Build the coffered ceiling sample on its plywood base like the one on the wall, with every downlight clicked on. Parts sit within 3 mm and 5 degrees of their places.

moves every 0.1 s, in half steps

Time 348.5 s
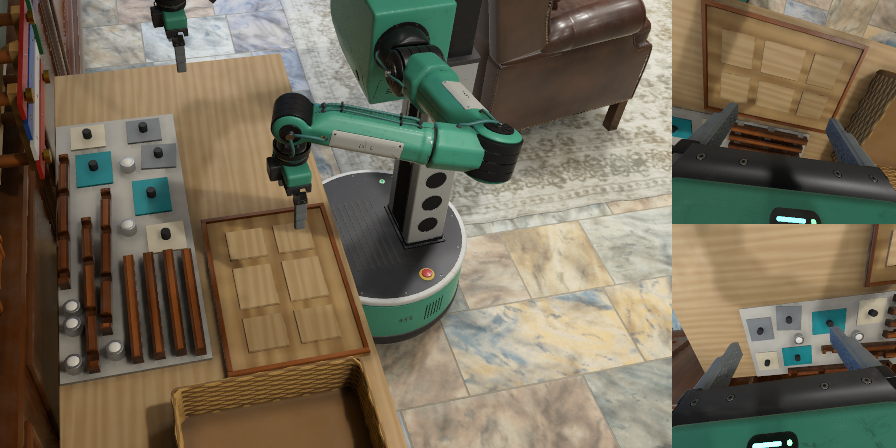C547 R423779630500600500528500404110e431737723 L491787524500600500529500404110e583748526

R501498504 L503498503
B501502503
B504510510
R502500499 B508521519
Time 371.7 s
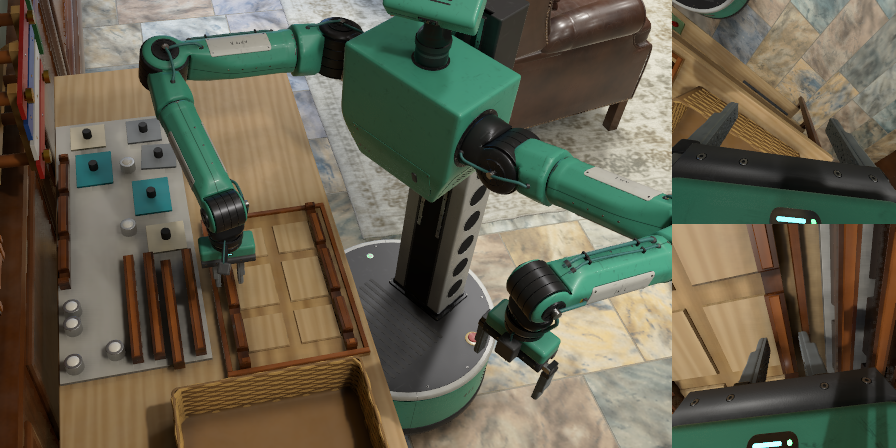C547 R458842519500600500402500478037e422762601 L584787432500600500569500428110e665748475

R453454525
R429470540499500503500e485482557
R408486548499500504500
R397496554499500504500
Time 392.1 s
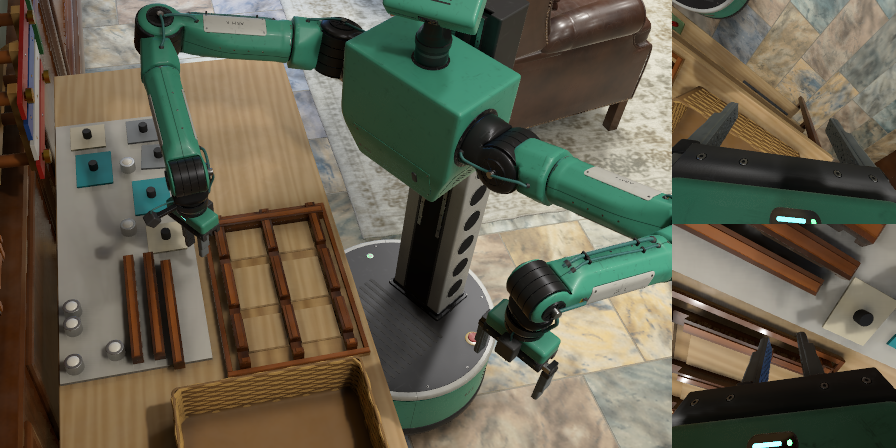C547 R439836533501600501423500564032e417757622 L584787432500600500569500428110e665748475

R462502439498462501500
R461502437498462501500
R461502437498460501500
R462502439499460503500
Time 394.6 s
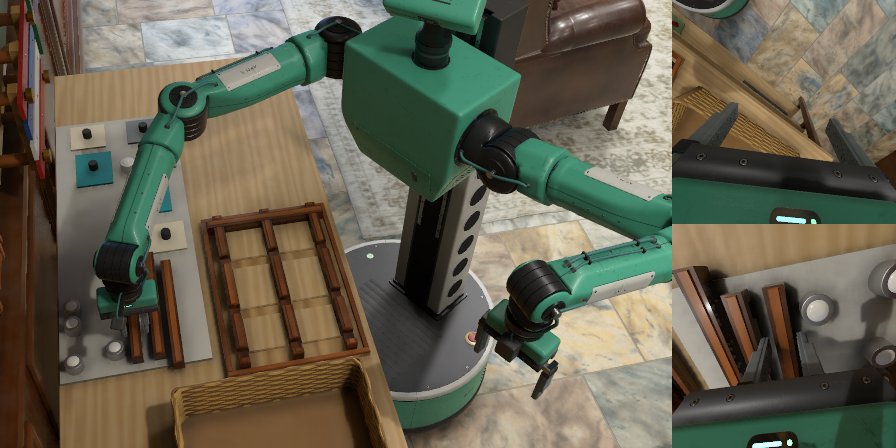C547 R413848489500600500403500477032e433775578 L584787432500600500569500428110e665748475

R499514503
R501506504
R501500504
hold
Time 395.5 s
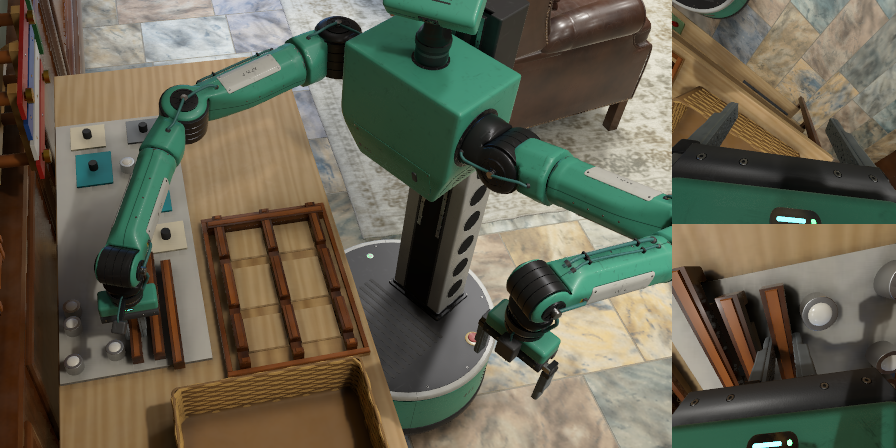C547 R413851489500600501403500477021e434776578 L584787432500600500569500428110e665748475

R499490504
R499474504
R507456502500504500500
R519444500500510500500
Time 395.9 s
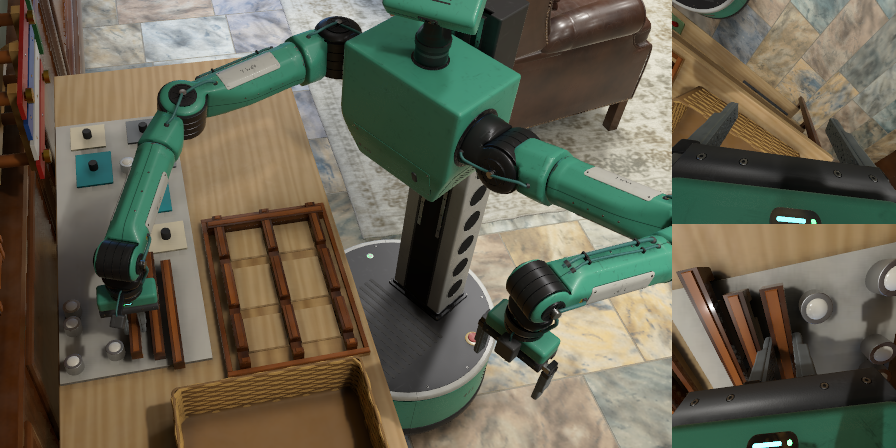C547 R414845489500600500402500479021e433774579 L584787432500600500569500428110e665748475

R533448498500520500500
R546460494500532500500
R556478493500538500500
R559486494500540500500
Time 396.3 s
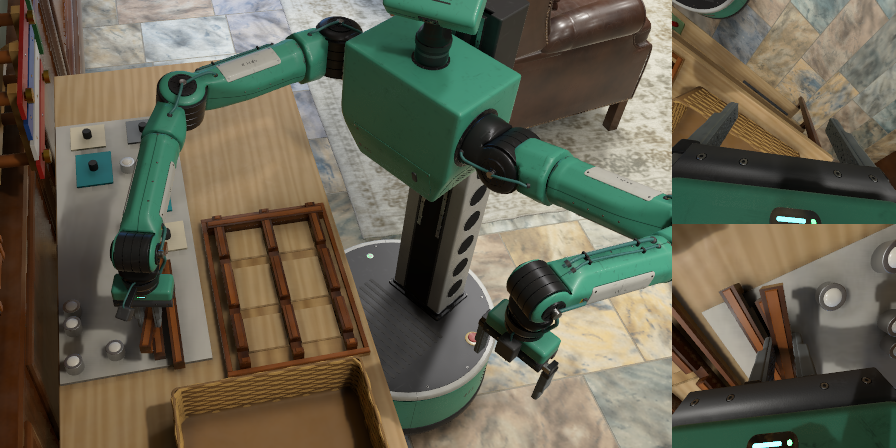C547 R423838487500600500400500502021e433769579 L584787432500600500569500428110e665748475

R559492494500540500500
R559494494500540500500
R561496493500540500500e513490481
R558494492499538498500e515484481
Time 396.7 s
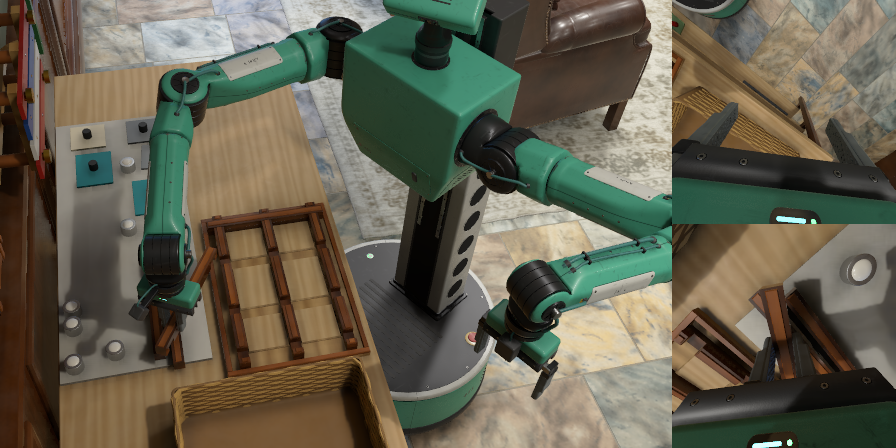C547 R436837485500600500405500531021e434766578 L584787432500600500569500428110e665748475

R558494492499538498500e515490481
R559494494500540500500
R559494494502540499500
R559492494500540500500
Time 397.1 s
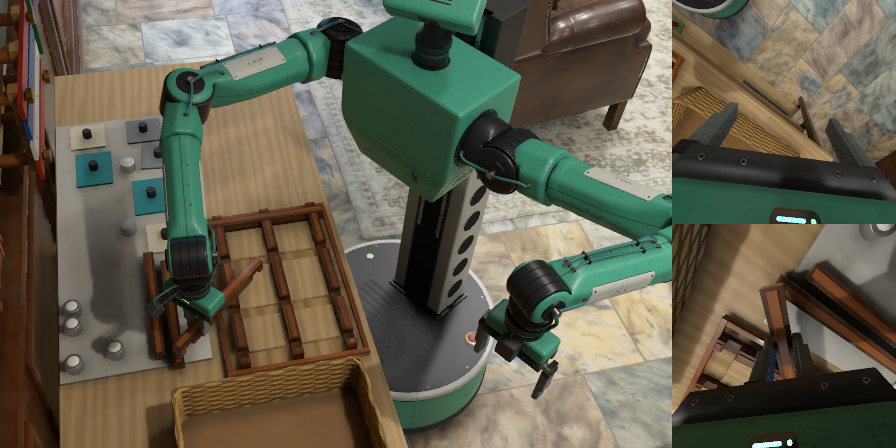C547 R448836483500600500418500557021e437763575 L584787432500600500569500428110e665748475

R559494494500540500500
R559496494500538500500
R558496492499538498500
R558494492499540498500
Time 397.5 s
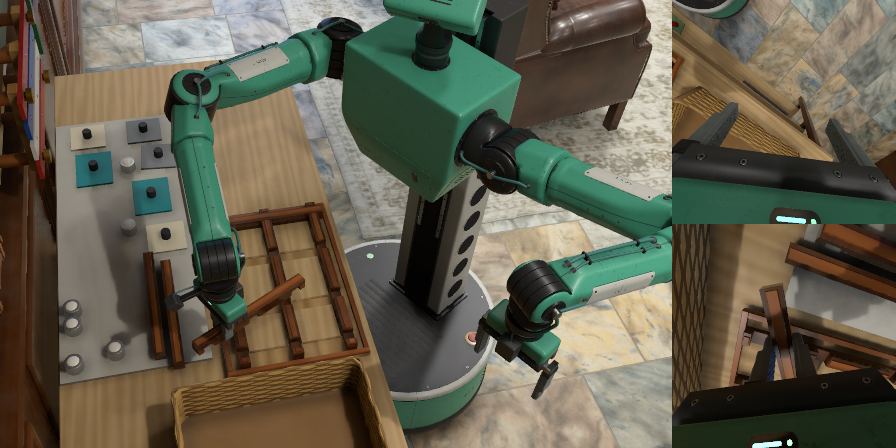C547 R460836481500600500437500578021e440761571 L584787432500600500569500428110e665748475

R558494492502540499500
R557494494502540499500
R559498494500538500500
R559504494500538500500
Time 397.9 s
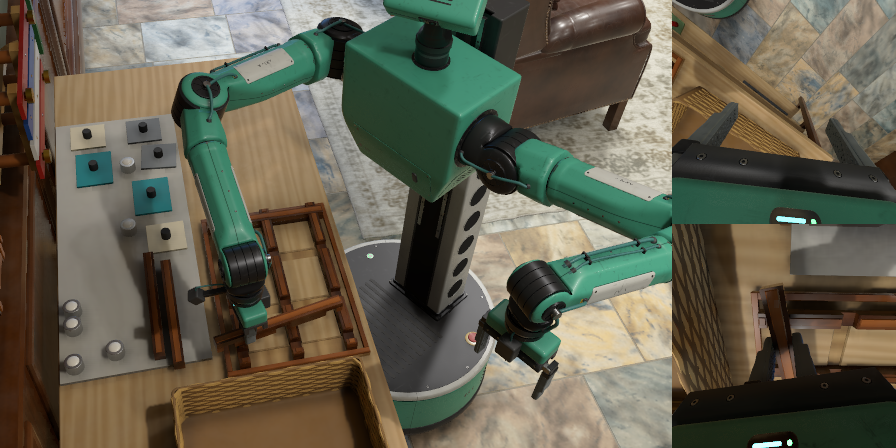C547 R473836479500600500462500592021e445760567 L584787432500600500569500428110e665748475

R551512494500534500500
R534520495499524498500
R518518498499514498500
R507508502
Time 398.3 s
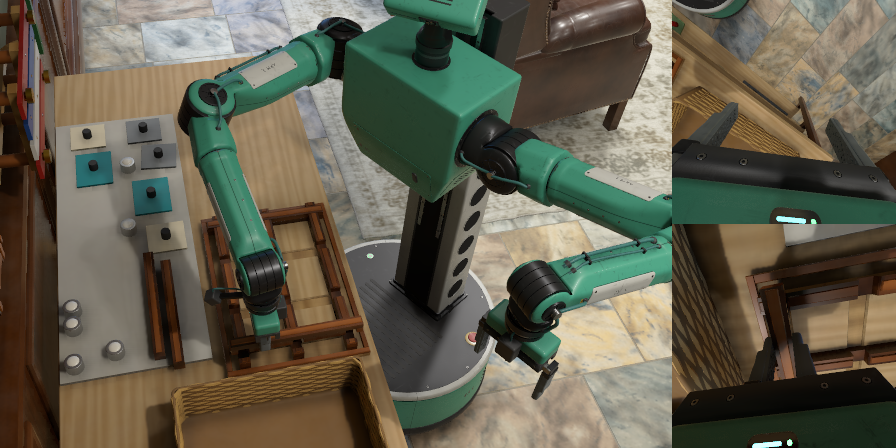C547 R479840478500600501477500597021e448761563 L584787431500600500569500428110e665748475

hold
hold
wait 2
R499502503497500503500
R499506503495502506500
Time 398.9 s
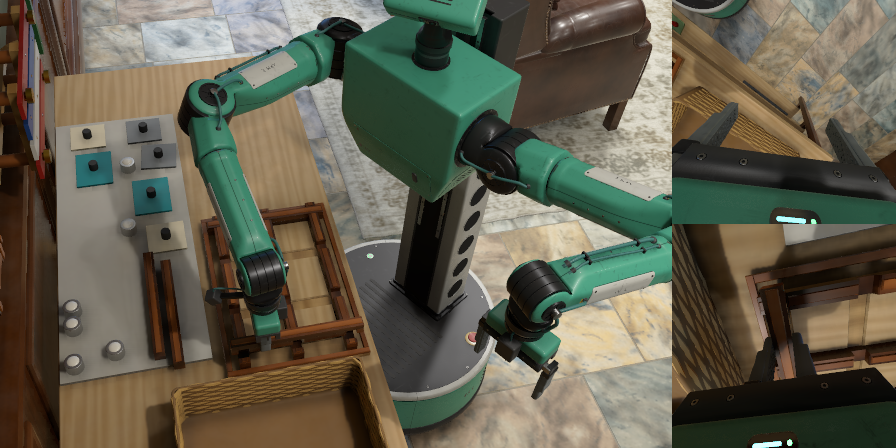C547 R479840478500600500477500597021e448761563 L584787432500600500569500428110e665748475

R499510503
R501514502498500501500
R501518502
R501518502
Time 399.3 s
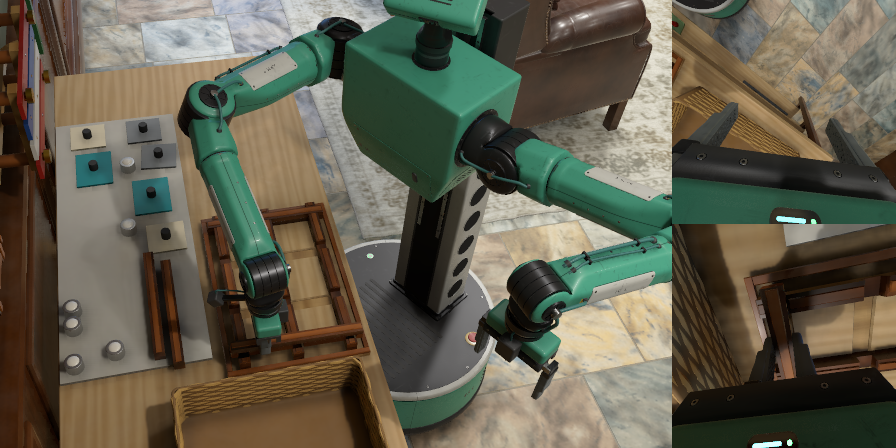C547 R479843478498600498478501597021e448762563 L584787432500600500569500428110e665748475

R501516502
R501518504
R501518504
R499520503
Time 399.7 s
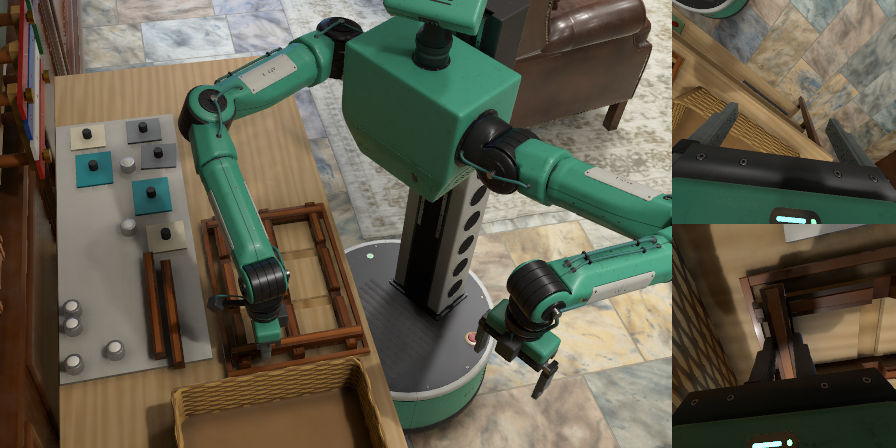C547 R479847478499600498478502597021e448765563 L584787432500600500569500428110e665748475

R499518503
R499514503
R499510503
hold
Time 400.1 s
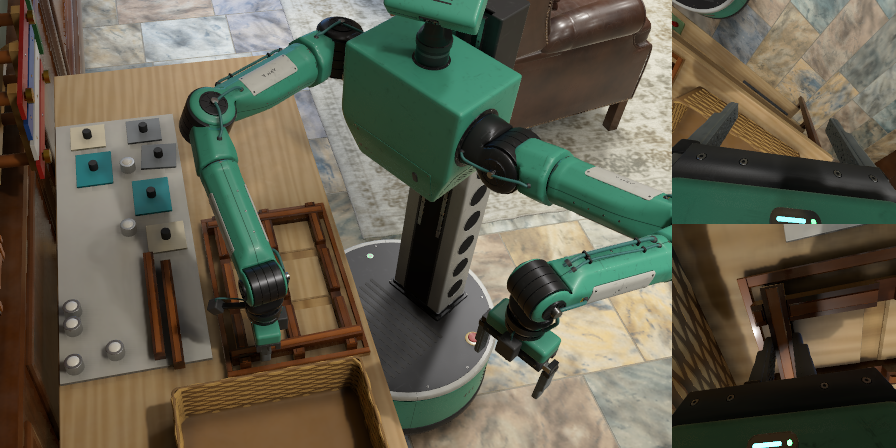C547 R479849478499600498478502597021e448766563 L584787432500600500569500428110e665748475

hold
R499514503
R499518503
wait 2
R499506503
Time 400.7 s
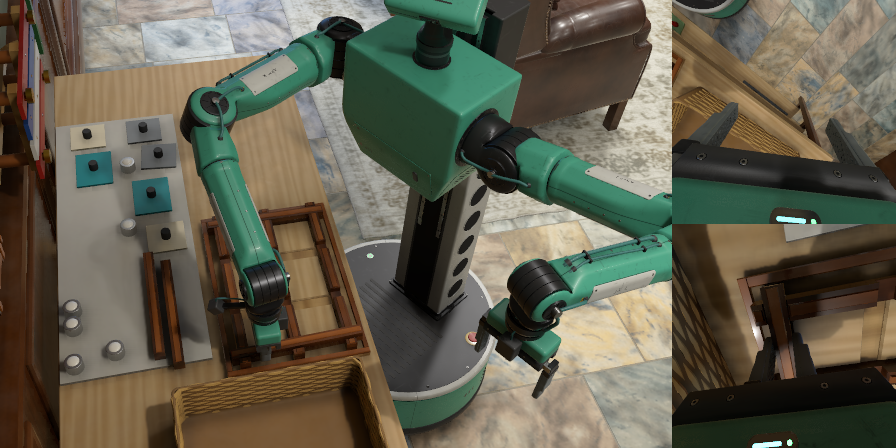C547 R479849478499600498478501597021e448766562 L584787432500600500569500428110e665748475

R499492503
R499470503
R501448504
R503446503
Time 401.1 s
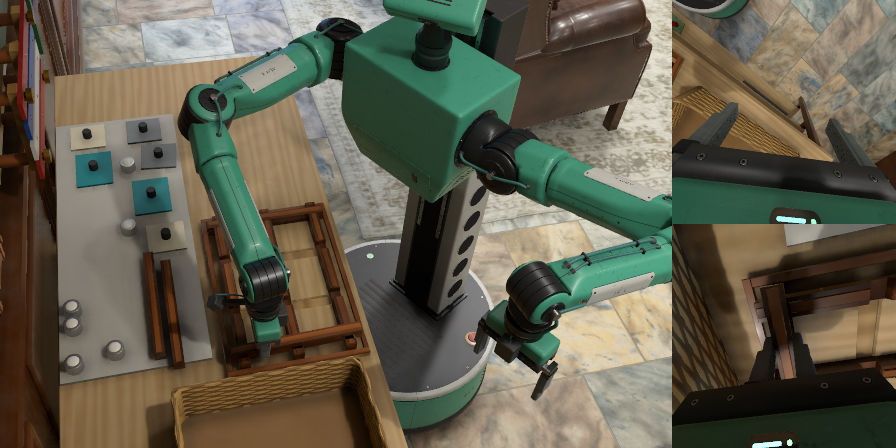C547 R479844478498600498477501597021e448762563 L584787431500600500569500428110e665748475

R501462504500500500500
R499480503
hold
hold
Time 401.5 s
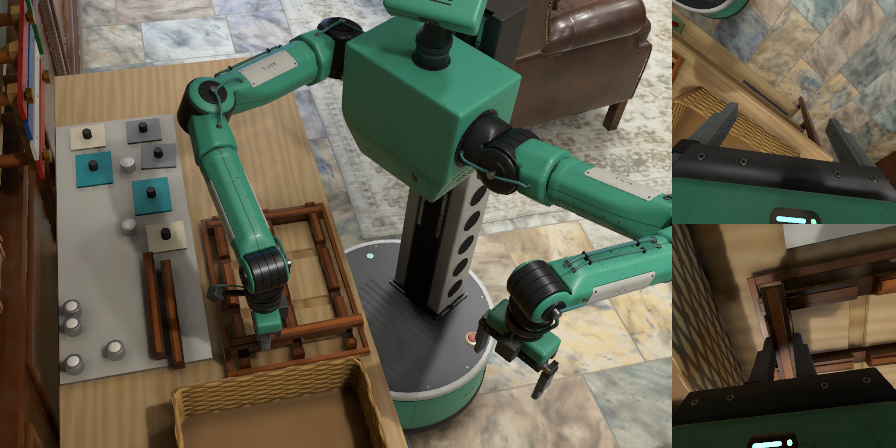C547 R479839478498600498477501597021e448760564 L584787431500600500569500428110e665748475

hold
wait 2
R503500503
R505504503499498498500
R505512503
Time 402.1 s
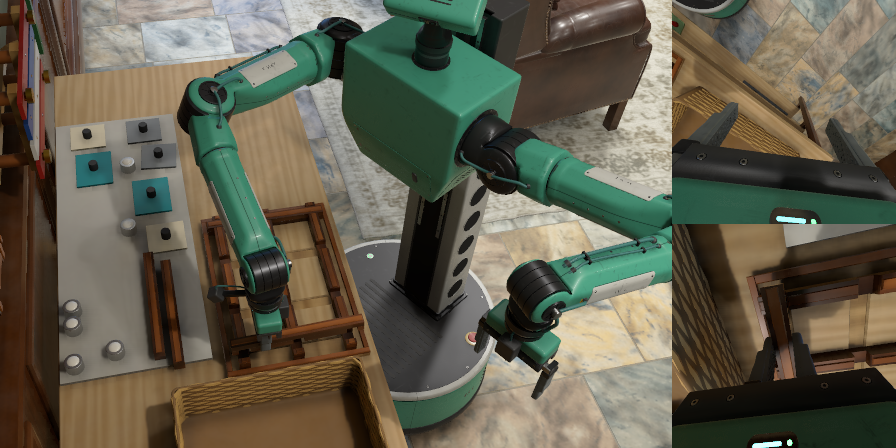C547 R479840478498600498477501597021e448760564 L584787432500600500569500428110e665748475

R501520504
R499520504
R499516503
R501516502
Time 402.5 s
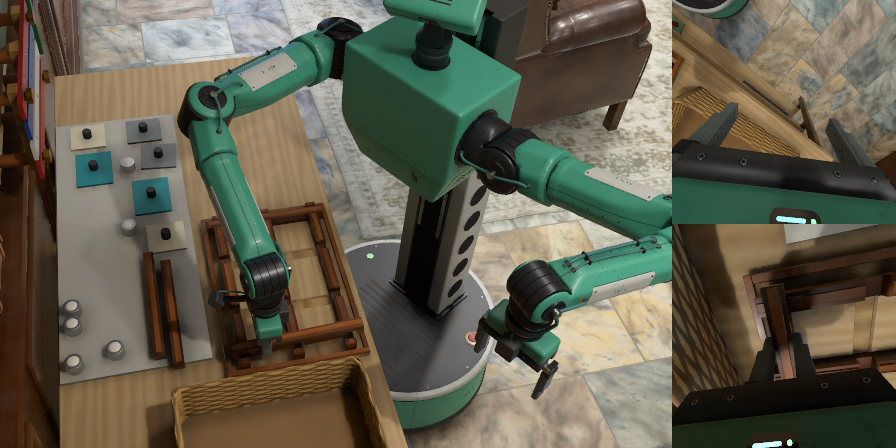C547 R479844478498600498477501597021e448763563 L584787432500600500569500428110e665748475

R501518502
R501520502
R501520502
R501522502
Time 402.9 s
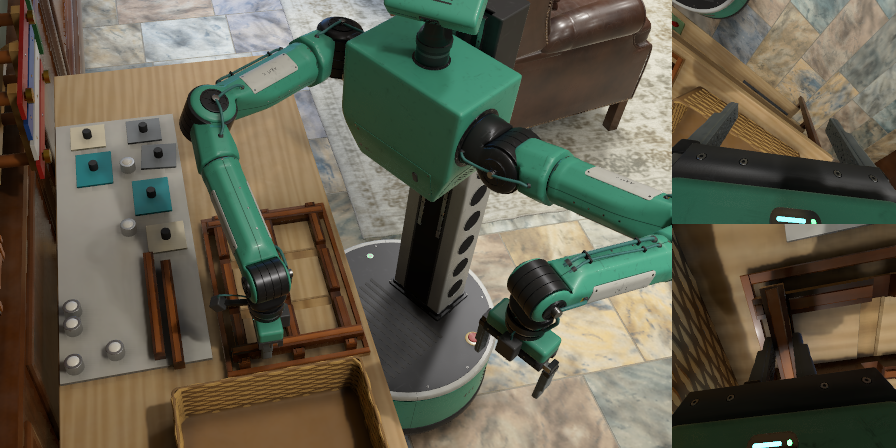C547 R480846478497600498477501597021e448764562 L584787432500600500569500428110e665748475

R499526503
R499526503499500498500
hold
hold
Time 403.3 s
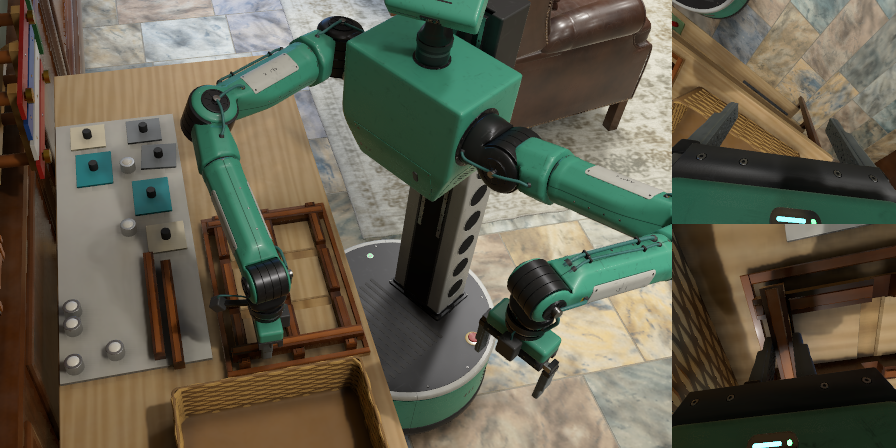C547 R480847478497600498477501597021e449765562 L584787432500600500569500428110e665747475

R499516503e503500497
R499502504e500496500
R499482504
R499462504
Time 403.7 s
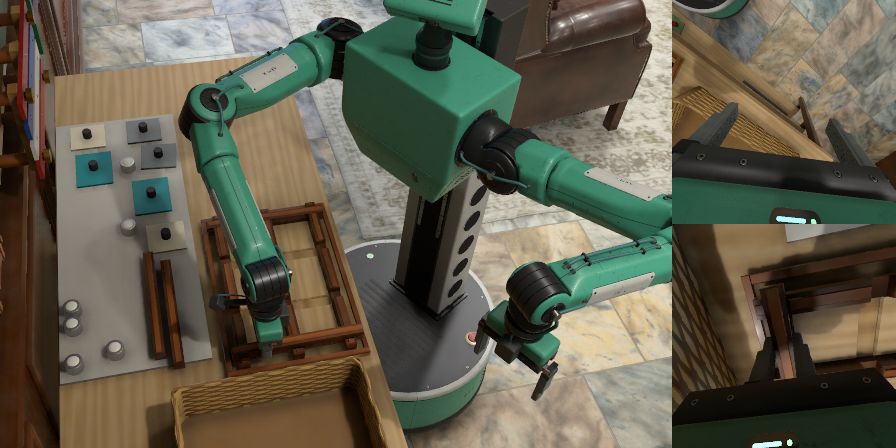C547 R479845478498600498477501597021e448763563 L584787431500600500569500428110e665748475

R501452504
R503464503
R501480502
hold
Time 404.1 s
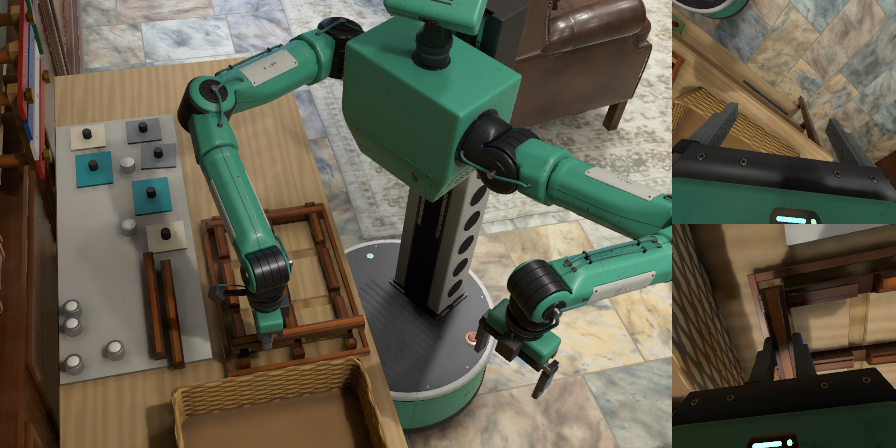C547 R480839478498600498477501597021e448759564 L584787432500600500569500428110e665748475

hold
hold
R501500504
R503504503
R503514503
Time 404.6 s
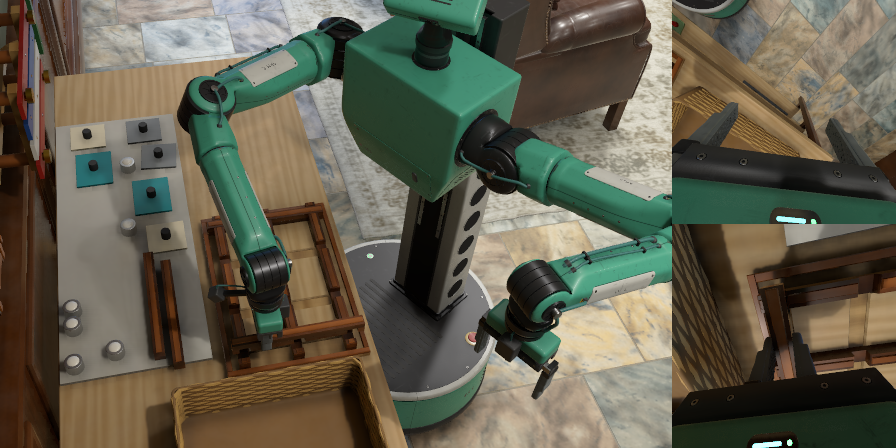C547 R480839478498600498477501597021e448759564 L584787432500600500569500428110e665748475

R501522504
R501522502
R501518502
R501516502
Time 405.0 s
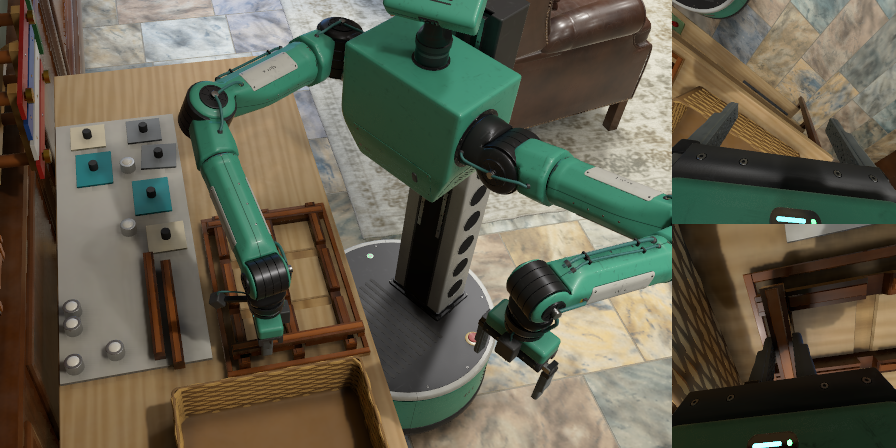C547 R480844478498600498477501597021e448762563 L584787432500600500569500428110e665748475

R501518504
R499520503
R499520503
R499522503
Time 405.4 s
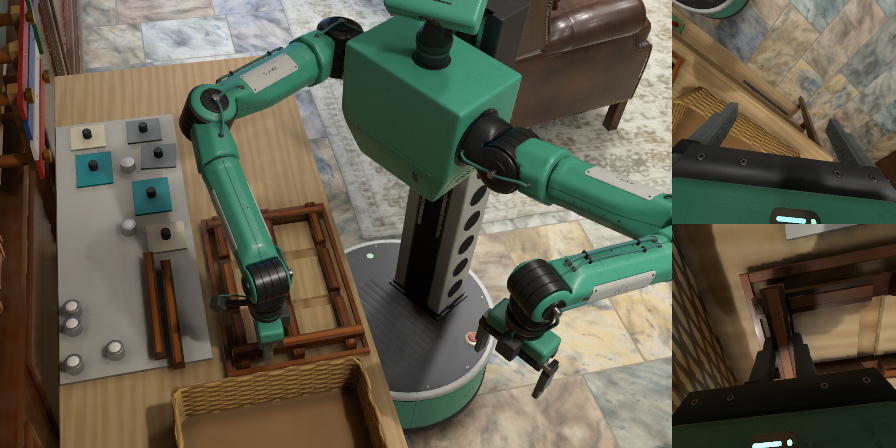C547 R480847478498600498477501597021e449764562 L584786432500600500569500428110e665748475

R499526503
hold
hold
R499516503
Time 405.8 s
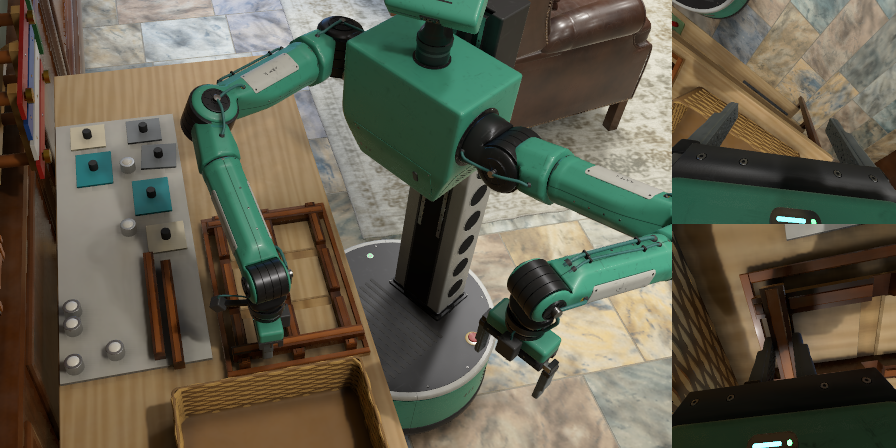C547 R480847478498600498477501597021e449764562 L584787432500600500569500428110e665747475

R499504503
R499482503
R499462503
R501454504
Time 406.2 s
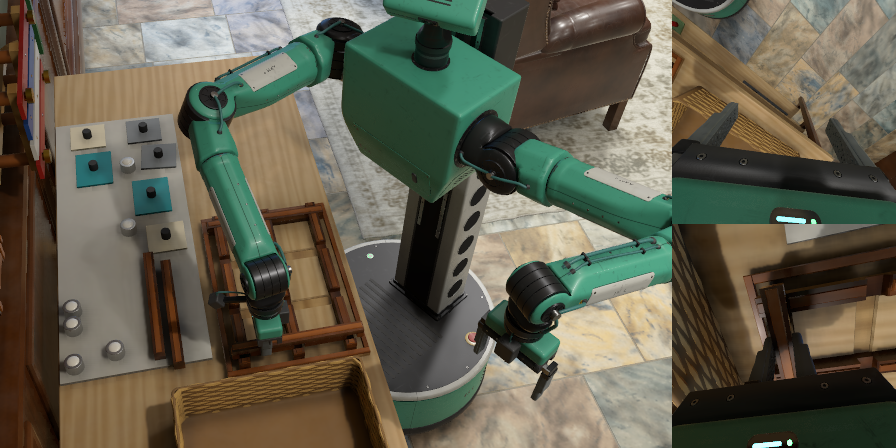C547 R480842478498600498477501597021e448762563 L584787431500600500569500428110e665748475

R504464505
R501478504
hold
hold
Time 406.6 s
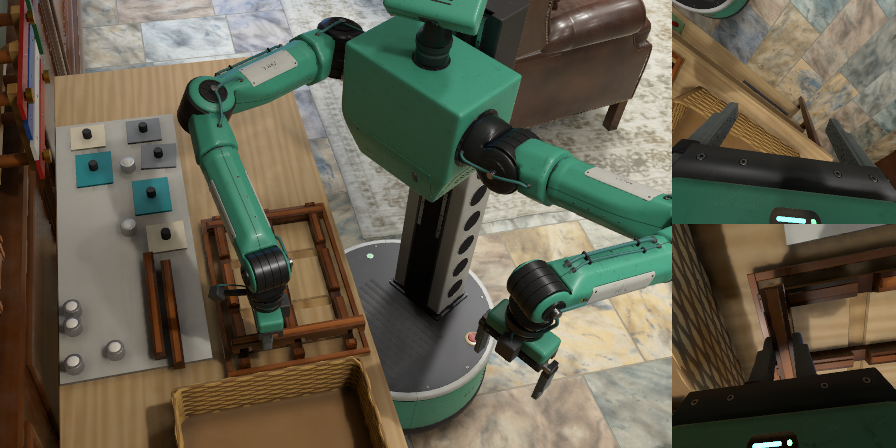C547 R480839478498600498477501597021e448759564 L584787432500600500569500428110e665748475

hold
R499500503
R497500503500502500500
R496502501
R496504501
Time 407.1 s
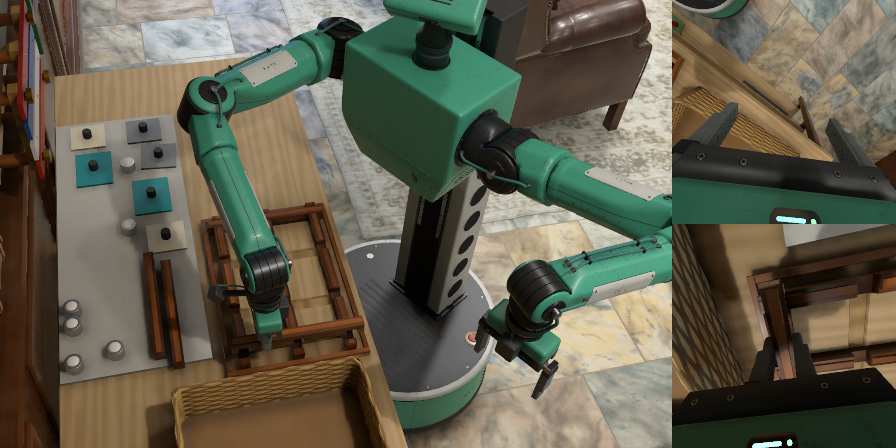C547 R479839478498600498478501597021e448760564 L584787432500600500569500428110e665748475

R496514501
R499522503
R501522504
R501518504
